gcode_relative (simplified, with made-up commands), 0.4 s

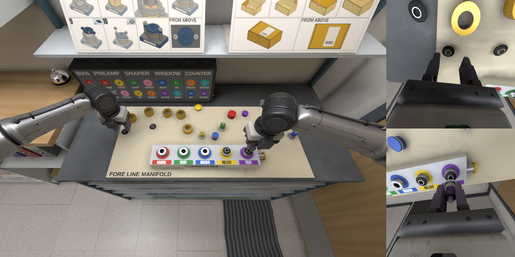R 456 -208 132, 0 0 -100, 0 -100 0, 21. L 569 299 63, 0 0 -100, 0 -100 0, 43. Base. Head 0 59. Camera 228 0 604, 52 0 -85, 0 -100 0

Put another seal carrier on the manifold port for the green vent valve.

T1 G91 G1 X0.0 Y0.0 Z0.0 A0.0 B0.0 C0.0 S0.0
T2 G91 G1 X1.5 Y4.7 Z-7.5
